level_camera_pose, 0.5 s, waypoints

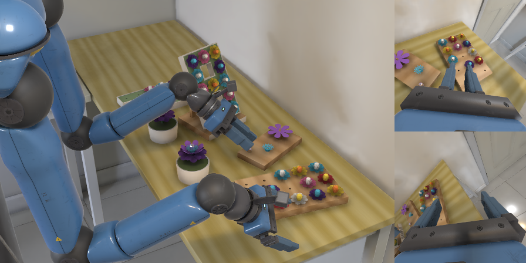R 177 793 825, 70 65 30, 5 38 -92, 94. L 120 783 1125, 75 60 -27, -33 0 -94, 25. Base. Camera 922, -1 55 83, 100 2 0
R544698456570565530505538408094 L530696531575560473467500406025 B500500500

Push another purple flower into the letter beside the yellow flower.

R544698456569566530505538407094 L544705515574560470462500407025
